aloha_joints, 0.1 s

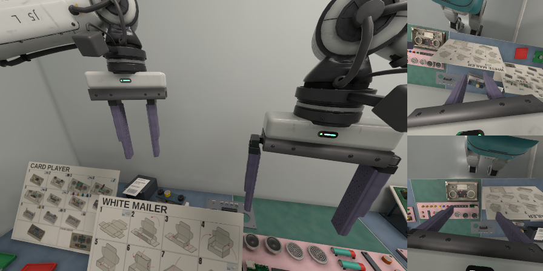R joints 129 24 -93 98 -53 97 -104, 367 -63 1179, 0 0 -100, 0 100 0, 128. L joints 145 45 -111 94 -50 107 -106, 389 246 1234, -1 0 -100, -44 90 0, 48. Torso joints 383. Base. Camera 158 28 1390, 88 28 -38, 30 -95 0
[2.532, 0.782, -1.943, 1.644, -0.881, 1.865, -1.843, 0.37, 2.247, 0.413, -1.631, 1.714, -0.927, 1.688, -1.817, 1.00, 0.383, 0.000, 0.000, 0.000]

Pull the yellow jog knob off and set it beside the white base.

[2.477, 0.735, -2.003, 1.478, -0.947, 1.847, -1.843, 0.35, 2.247, 0.412, -1.631, 1.712, -0.926, 1.689, -1.818, 1.00, 0.383, 0.000, 0.000, 0.000]
